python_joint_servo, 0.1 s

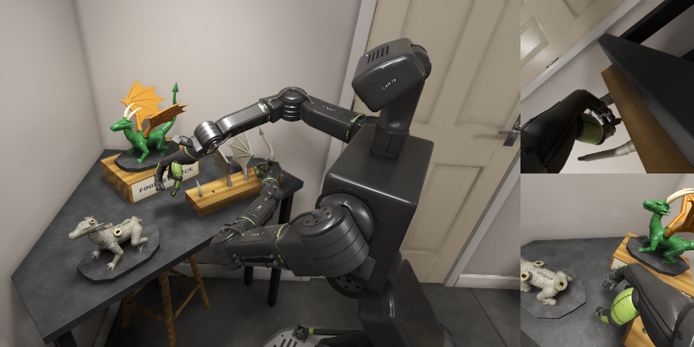R joints 92 15 -101 81 -117 53 -87, 588 53 136, -5 41 -91, 99 -9 -9, 40, tips 15 19 124, 23 74 125, 6 74 125, -10 40 66, -21 39 60. L joints 49 -7 -92 74 -49 -25 13, 460 -299 78, 92 -38 -6, 38 92 0, 5, tips 15 -36 125, 24 -56 126, 6 -56 125, -10 -42 57, -21 -41 52. Torso joints 401. Base. Camera -29 664 771, 37 -74 -55, -87 -49 8
right.servo_j([1.610, 0.266, -1.761, 1.422, -2.035, 0.924, -1.524])
right.gripper.move(0.040)
right.move_thumb(0.015, 0.019, 0.124)
right.move_index(0.023, 0.074, 0.125)
right.move_middle(0.006, 0.074, 0.125)
right.move_ring(-0.010, 0.040, 0.066)
right.move_little(-0.021, 0.039, 0.060)
left.servo_j([0.863, -0.129, -1.609, 1.289, -0.853, -0.445, 0.232])
left.gripper.move(0.005)
left.move_thumb(0.015, -0.036, 0.125)
left.move_index(0.024, -0.056, 0.126)
left.move_middle(0.006, -0.056, 0.125)
left.move_ring(-0.010, -0.042, 0.057)
left.move_little(-0.021, -0.041, 0.052)
torso.move(0.401)
base.move(0.000, 0.000, 0.000)

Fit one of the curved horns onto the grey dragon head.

right.servo_j([1.610, 0.266, -1.761, 1.423, -2.036, 0.925, -1.523])
right.move_index(0.023, 0.075, 0.125)
right.move_ring(-0.010, 0.040, 0.067)
right.move_little(-0.021, 0.039, 0.059)
left.servo_j([0.876, -0.127, -1.614, 1.304, -0.825, -0.454, 0.215])
left.gripper.move(0.000)
left.move_thumb(0.016, -0.045, 0.122)
left.move_index(0.023, -0.050, 0.124)
left.move_middle(0.006, -0.053, 0.123)
left.move_little(-0.021, -0.042, 0.051)
